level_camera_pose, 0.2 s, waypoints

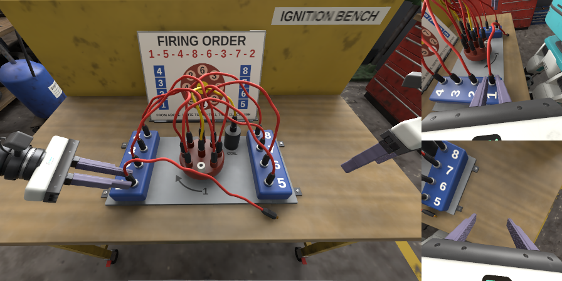R 392 374 240, -5 99 16, 96 1 28, 90. L -217 401 208, 76 64 14, 18 0 -98, 22. Base. Head 0 50. Camera 492, 0 77 64, 100 0 0
R598593310495599516596501528090 L446600302576564514518500402022 B500500500 E500500

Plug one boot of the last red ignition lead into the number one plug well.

R598594310 L446600302576563515518500402027 E498497
